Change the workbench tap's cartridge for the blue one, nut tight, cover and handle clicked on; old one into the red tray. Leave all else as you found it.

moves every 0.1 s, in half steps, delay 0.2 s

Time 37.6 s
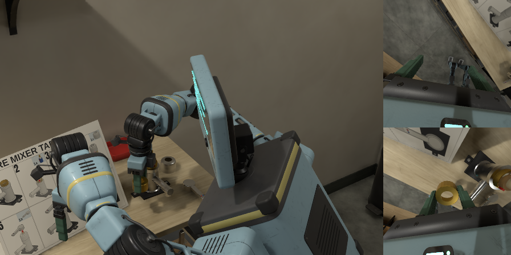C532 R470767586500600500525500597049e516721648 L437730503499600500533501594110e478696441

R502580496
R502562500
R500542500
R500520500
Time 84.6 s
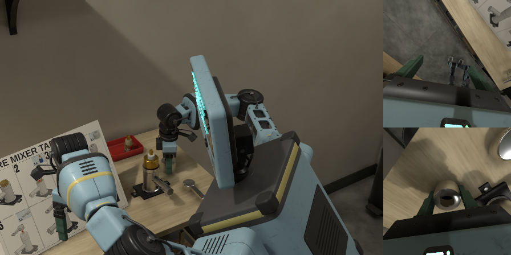C532 R491791649500600500508500400056e561740678 L437730503499600500533501594110e478696441

R498418496500478500500e493468495
R495404491500454500500e485464492
R490406481500426500500e477462489
R485410472500404500500
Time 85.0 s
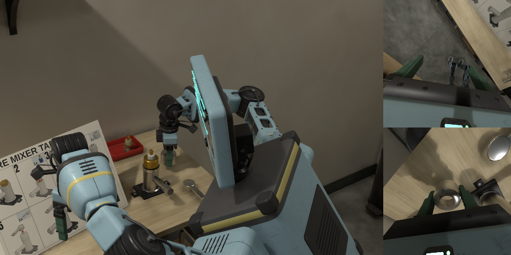C532 R491782649500600500511500401056e561735677 L437730503499600500533501594110e478696441

R481420460500396498500
R478426450500394498500
R473434441500394500500
R471440435500394500500e442468468
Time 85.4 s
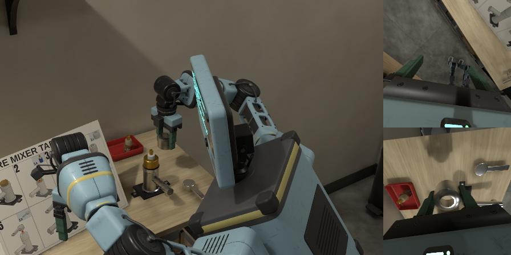C532 R488760643500600500573500432056e554728674 L437730503499600500533501594110e478696441

R468446431500394500500e439468462
R468452431498398500500e443474462
R473474439498414500500e450484465
R478500450500436500500e469486475
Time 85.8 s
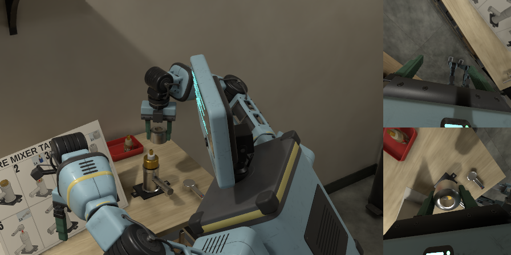C532 R482746629500600501600500506056e541721667 L437730503499600500533501594110e478696441

R489532469500462500500e487494489
R497552488500484500500
R500556500
R500548502
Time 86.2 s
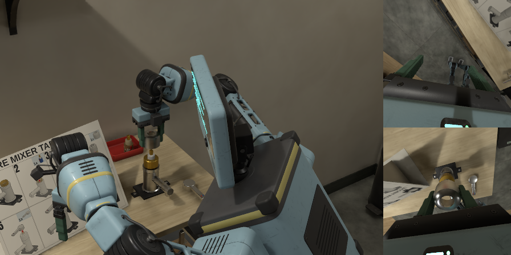C532 R477746618500600501585499553056e533718662 L437730502499600500533500594110e478696441

R500528500
R500510498
hold
hold
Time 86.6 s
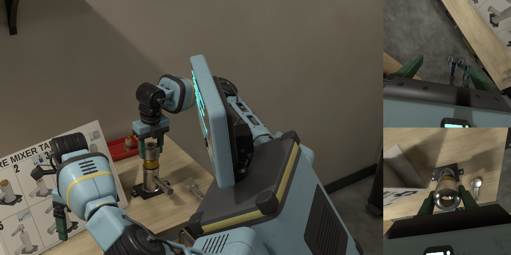C532 R477755618500600500584499554056e533723664 L437730503499600500533501594110e478696441

hold
R500502502
R500502504
R500504504
R500508502
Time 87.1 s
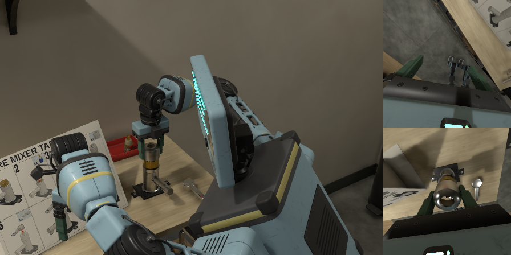C532 R477756618500600500584499554056e533723664 L437730503499600500533501594110e478696441

R500510500
R500510500
R500510500
R500514500498500500500
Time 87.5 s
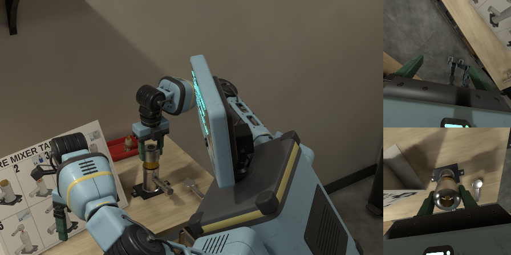C532 R477757618500600500584499554056e534724664 L437730503499600500533501594110e478696441

R500518500
R498520502
R498522504
R500516502
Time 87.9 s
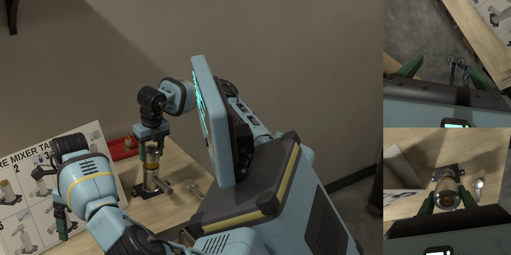C532 R477758618499600500584500554056e534724665 L437730502499600500533500594110e478696441

R500510500
R500510500
R500510500
R500510500
